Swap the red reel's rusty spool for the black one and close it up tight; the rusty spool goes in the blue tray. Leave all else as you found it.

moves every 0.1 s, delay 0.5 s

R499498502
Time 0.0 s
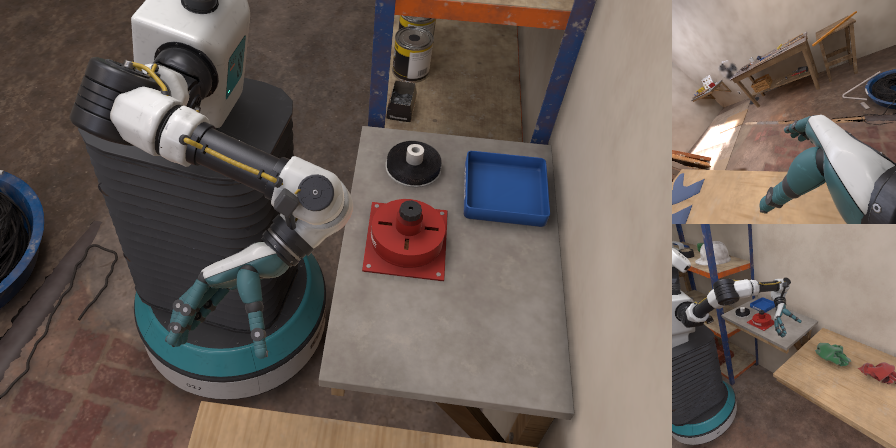C550 R465692360486546413403511521096t515488623i521606624m504606625r487607622l472604602e429649426

hold
Ri501500500r500489501l500498501
Ri502500500m501500500r500458494l502476507
Ri502500500m502500500r502437467l506446496
Rm502500500r503450448l507440468
Rl505463455
Rl501490465
Rl500500486
Rr500501495l500501494
R499496501
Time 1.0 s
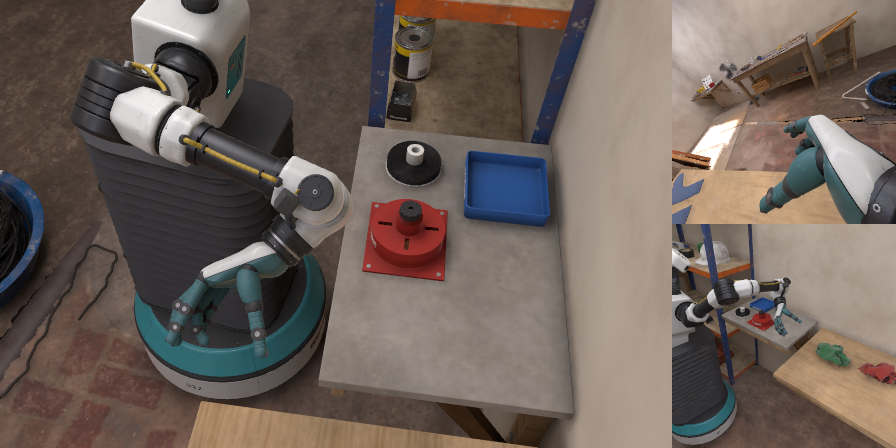C550 R465692360486546413403511521096t515488623i523605624m506606625r489542590l477549597e429649426

R499492501r500500498e500496500
R498486502r500500499e500489500
R498481502499500499500e500482501
R498477502e501478502
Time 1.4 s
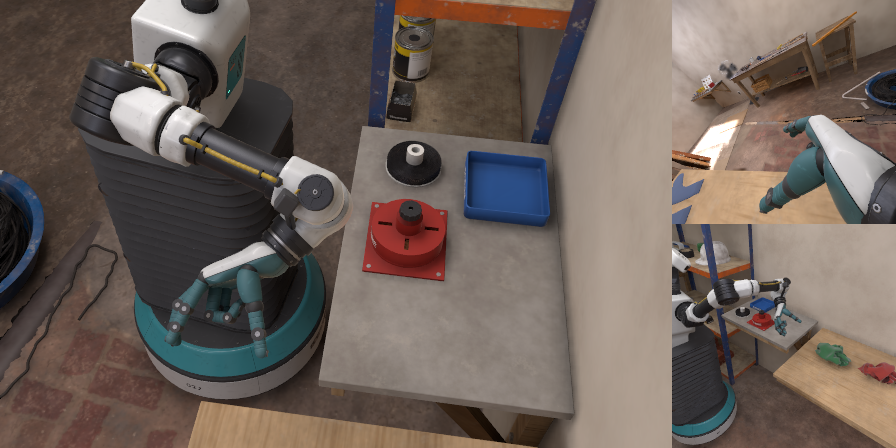C550 R465692360486546413403511521096t515488623i523606624m506606625r490539570l478538562e429649426

R499473502e502476503
R499472502e502476504
R500475502e502478503
R500478501e502479501
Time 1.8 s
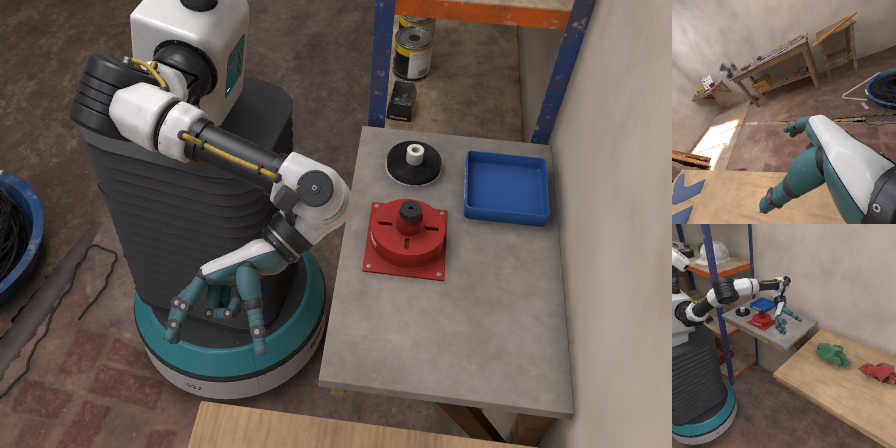C550 R464689360486546412403511521096t515488623i523606624m506606625r490540567l479539560e428645427

R499478501e502479501
R499476501e502478502
R499477502e502479501
R500477502e502479501
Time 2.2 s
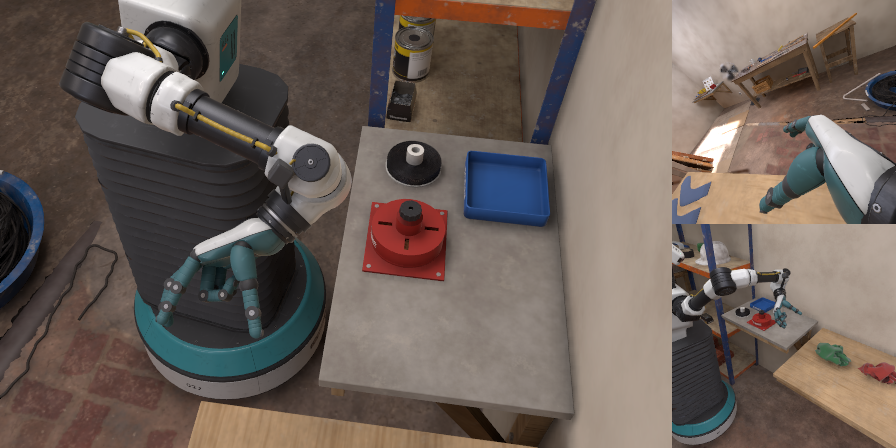C550 R464678360486546412403512521096t515488623i523606624m506606625r490540566l479539560e429634429

R500479502e502480501
R500477501e502480501
R499478501e501480500
R499477502e501479500
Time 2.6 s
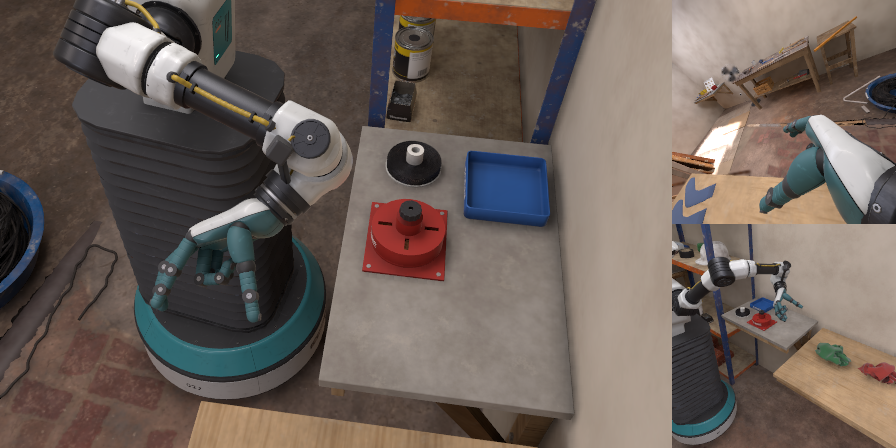C550 R464669360486546412403512521096t515488623i523606624m506606625r490540566l479539560e430624430

R500477502e502479500
R500477502e502480500
R500478501e501481500
R500479501e501481499
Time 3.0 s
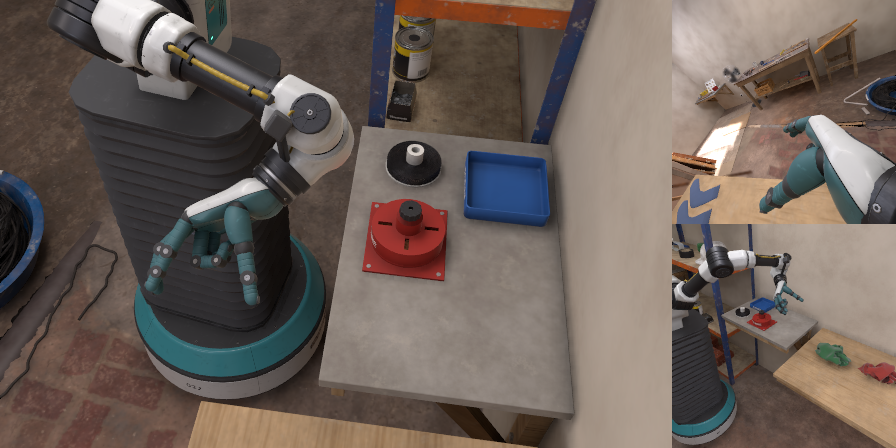C550 R464660360486546412403512521096t515488623i523606624m506606625r490540566l479539560e431615431

R500478501e501480499
R499477502e501480499
R499477502e501480499
R500478502e502480499
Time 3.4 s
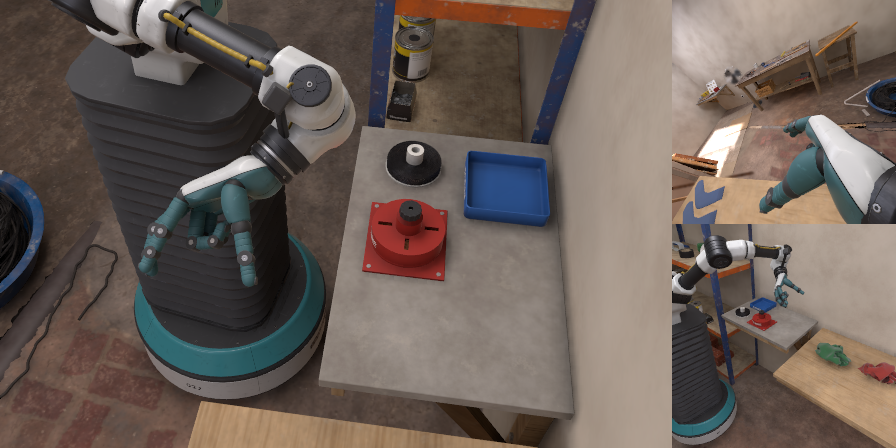C550 R464651360486546412403512521096t515488623i523606624m506606625r490540566l479539560e431606432

R500480502500500501500e502481498
R500484501e502483497
R500490501e501490497
hold
